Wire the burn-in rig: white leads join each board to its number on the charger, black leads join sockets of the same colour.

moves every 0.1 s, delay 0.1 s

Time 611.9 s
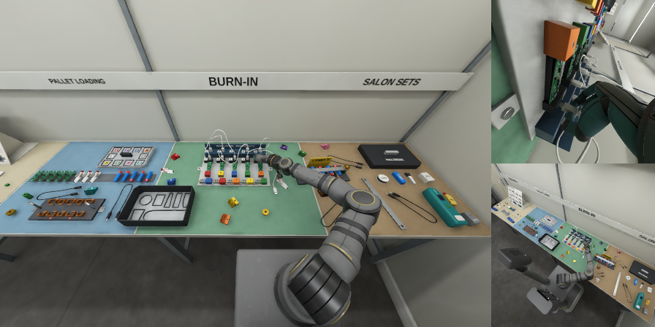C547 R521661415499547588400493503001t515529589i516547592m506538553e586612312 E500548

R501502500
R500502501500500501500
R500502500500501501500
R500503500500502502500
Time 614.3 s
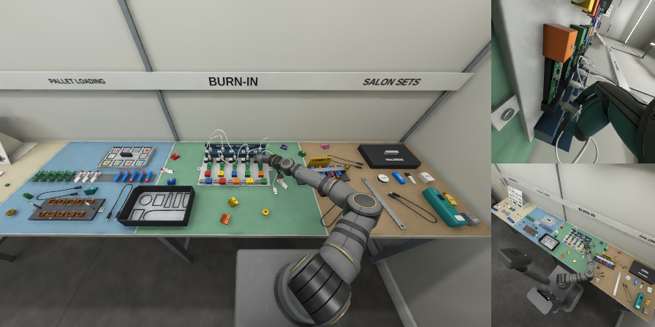C547 R521661415498547588401490503002t517528590i516547591m506538553e588615310 E500548

hold
hold
hold
R500500500500497496500
R501500501500495493500
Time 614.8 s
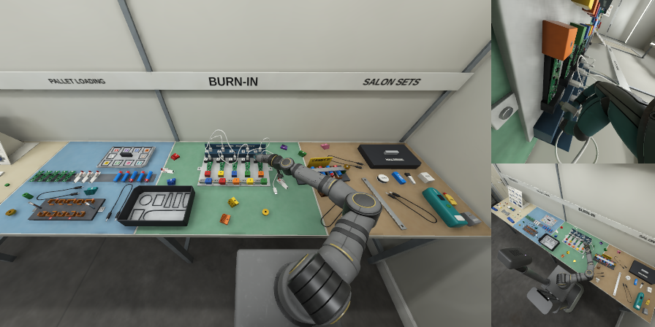C547 R521660415498547588401490503002t517528590i516547591m506538553e587615311 E500548

R501500501500495493500
hold
R501501500
R500501500
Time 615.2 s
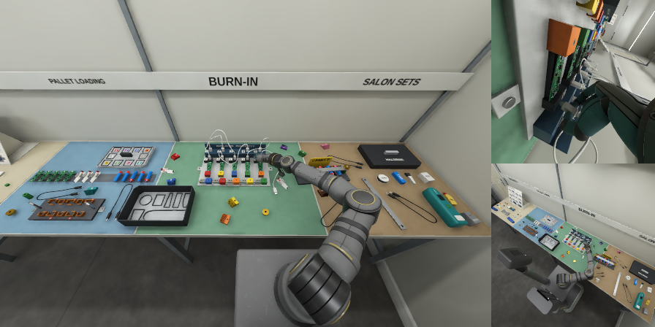C547 R521661415497547588400497498002t517528590i516547591m506538553e586612312 E500548

R500502500
R500503500500501501500
R500503500500502501500
R500503500500503502500
